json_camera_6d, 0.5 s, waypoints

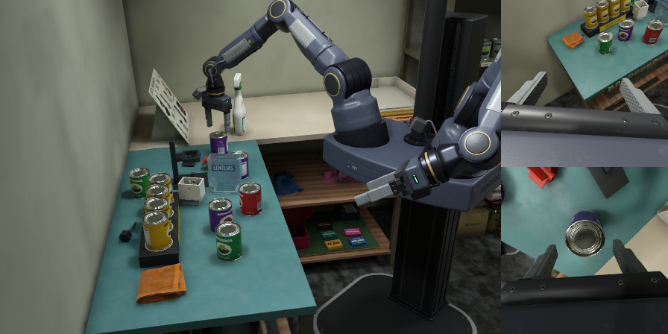R -121 -154 1793, 4 90 44, -75 -26 60, 83. L 238 51 964, -80 38 46, 42 -19 89, 110. Base. Camera 766, -4 -90 -44
{"right": {"position": [-0.121, -0.154, 1.793], "rotation": [-0.655, 0.356, -0.667, -0.755, -0.261, 0.602], "gripper": 0.083}, "left": {"position": [0.238, 0.051, 0.964], "rotation": [-0.423, -0.906, 0.004, 0.416, -0.191, 0.889], "gripper": 0.110}, "base": [0.000, 0.000, 0.000]}

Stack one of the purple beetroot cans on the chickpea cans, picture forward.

{"right": {"position": [-0.119, -0.095, 1.822], "rotation": [-0.656, 0.356, -0.666, -0.754, -0.262, 0.602], "gripper": 0.083}, "left": {"position": [0.238, 0.051, 0.964], "rotation": [-0.422, -0.907, 0.003, 0.416, -0.190, 0.889], "gripper": 0.110}, "base": [0.000, 0.000, 0.000]}
